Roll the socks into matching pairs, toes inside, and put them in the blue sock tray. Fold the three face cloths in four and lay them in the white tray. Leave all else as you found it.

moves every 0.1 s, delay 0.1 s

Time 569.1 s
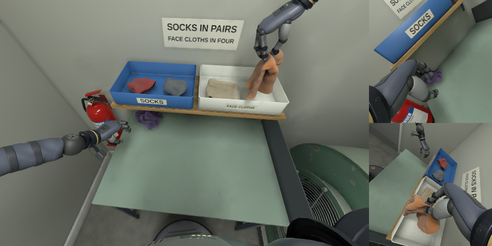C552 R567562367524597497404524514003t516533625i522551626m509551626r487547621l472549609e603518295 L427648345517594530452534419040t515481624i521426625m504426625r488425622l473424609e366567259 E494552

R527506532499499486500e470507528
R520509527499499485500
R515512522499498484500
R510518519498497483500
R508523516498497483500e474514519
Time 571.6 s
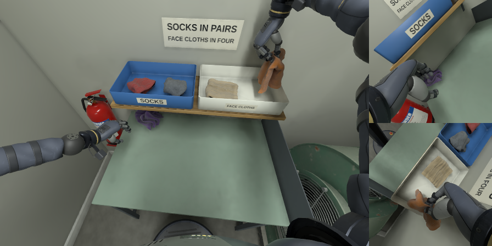C552 R580575385562579494422562508002t516533625i522550626m508550626r487547621l472549609e582526312 L427648345517594530452534419040t515481624i521426625m504426625r488425622l473424609e366567259 E494552

hold
hold
hold
R501505500500500501500
R501511500500500503500
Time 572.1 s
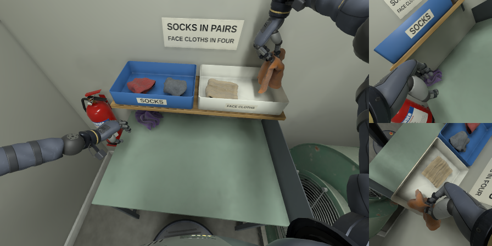C552 R581575385561579495421561508002t516533625i522550626m508550626r487547621l472549609e582526312 L427648345517594530452534419040t515481624i521426625m504426625r488425622l473424609e366567259 E494552

R503517499500500504500
R505518499501500505500
R509517498
R513513497
R518510497
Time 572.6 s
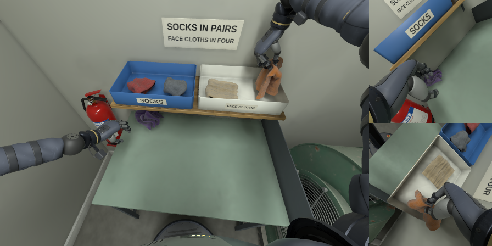C552 R584584384556583495418556508002t516533625i522550626m508550626r487547621l472549609e588530311 L427648345517594530452534419040t515481624i521426625m504426625r488425622l473424609e366567259 E494552

R521507497
R522504497500500499500
R520503497500500498500
R516502497499500497500
R511500498
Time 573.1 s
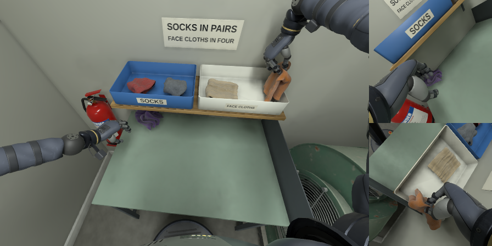C552 R594587383558581495419558508002t516533625i522550626m508550626r487547621l472549609e592532309 L427648345517594530452534419040t515481624i521426625m504426625r488425622l473424609e366567259 E494552

R506499499
hold
hold
hold
hold
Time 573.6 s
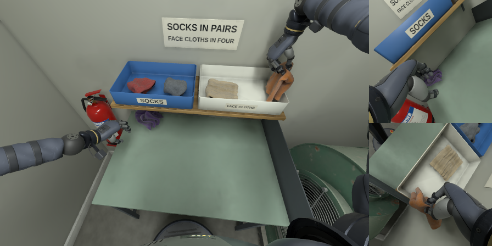C552 R596587382558581494419559508002t516533625i522550626m508550626r487547621l472549609e592532309 L427648345517594530452534419040t515481624i521426625m504426625r488425622l473424609e366567259 E494552

hold
hold
hold
hold
hold
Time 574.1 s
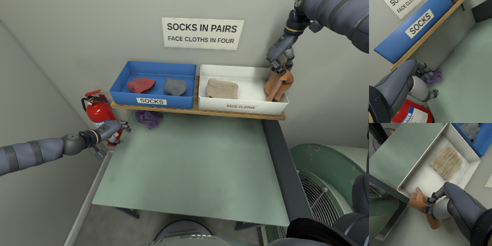C552 R596587382559581494419559508002t516533625i522550626m508550626r487547621l472549609e592532309 L427648345517594530452534419040t515481624i521426625m504426625r488425622l473424609e366567259 E494552

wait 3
R497503500500500498500
R494507501500500497500
R489509502500500496500
R486509503500500495500e494505505
R483507502499500494500
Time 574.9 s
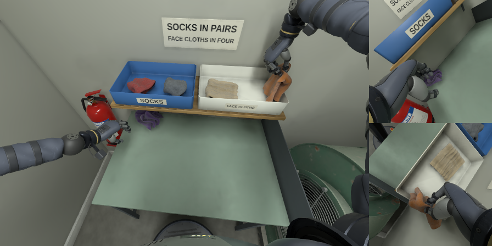C552 R593589383562578494422562508002t516533625i522550626m508550626r487547621l472549609e590533310 L427648345517594530452534419040t515481624i521426625m504426625r488425622l473424609e366567259 E494552

R483506502499500495500
R483507502500500496500
R484509502500500497500
R485510502500500497500
R485510502
